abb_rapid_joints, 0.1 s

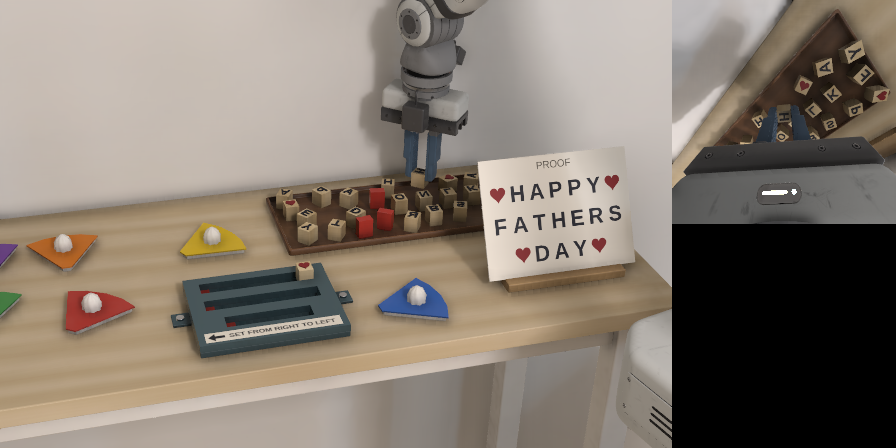R joints -12 47 89 0 44 67, 651 128 48, 1 0 -100, -81 -59 0, 19. Torso joints 497. Base. Camera -492 886 743, 76 -41 -50, -47 -88 1
MoveAbsJ [-12.3,47.2,88.9,-0.5,43.6,66.8], vmax, fine, tool0;
g_MoveTo 18.7;
Set_torso [497.4];
Set_base [0.0,0.0,0.0];

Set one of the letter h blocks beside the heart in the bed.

MoveAbsJ [-13.4,44.6,89.2,-0.5,45.8,62.8], vmax, fine, tool0;
g_MoveTo 0.0;
Set_base [-0.2,0.0,0.0];
